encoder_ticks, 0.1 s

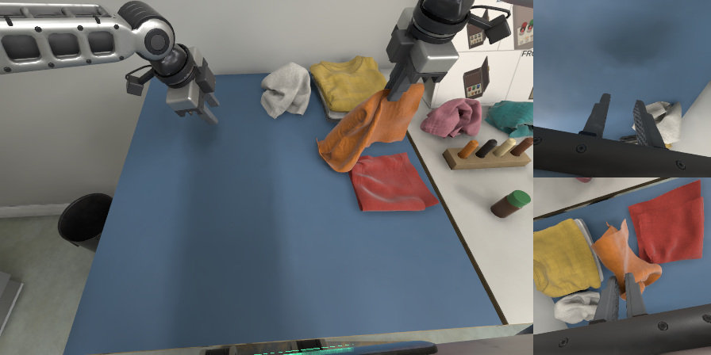R joints 99 54 -100 97 88 -79 -46, 500 -277 241, 17 -1 -99, -98 2 -17, 11. L joints 91 27 -106 81 91 -52 -43, 559 71 170, 26 -28 -92, 95 -10 29, 33. Torso joints 444. Base. Head -5 55. Camera 112 -6 546, 57 -5 -82, -9 -100 0
3174,2668,907,3151,3048,1145,1525,11,3088,2357,838,2973,3079,1451,1557,33,444,0,0,2048,1991,2673

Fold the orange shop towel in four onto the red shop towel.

3176,2686,891,3152,3045,1165,1505,5,3087,2356,837,2972,3079,1452,1558,33,444,0,0,2048,1991,2673
